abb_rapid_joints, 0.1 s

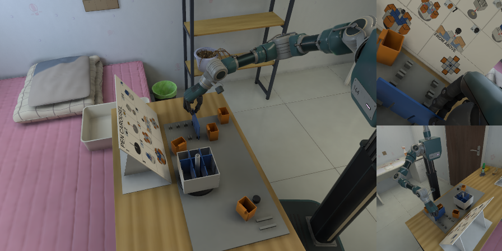R joints 37 51 -48 86 52 -48 13, 604 -269 94, 1 0 -100, 97 25 1, 1, tips 15 37 124, 24 53 126, 6 53 125, -10 41 66, -21 39 59. Torso joints 797. Base. Camera 593 612 884, 3 -71 -71, -100 -2 -2
MoveAbsJ [37.5,51.5,-48.1,86.3,52.2,-48.2,13.2], vmax, fine, tool0;
g_MoveTo 1.2;
Set_thumb [14.9,36.6,124.2];
Set_index [23.7,52.6,125.7];
Set_middle [5.9,52.9,125.3];
Set_ring [-9.6,40.6,65.9];
Set_little [-21.5,39.0,59.4];
Set_torso [796.8];
Set_base [0.0,0.0,0.0];

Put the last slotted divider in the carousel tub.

MoveAbsJ [37.6,51.5,-48.1,86.3,52.2,-48.3,13.2], vmax, fine, tool0;
g_MoveTo 0.0;
Set_thumb [15.4,41.1,122.7];
Set_index [23.4,51.2,125.3];
Set_middle [5.9,50.9,125.0];
Set_ring [-9.7,40.7,65.4];
Set_little [-21.1,39.5,59.1];
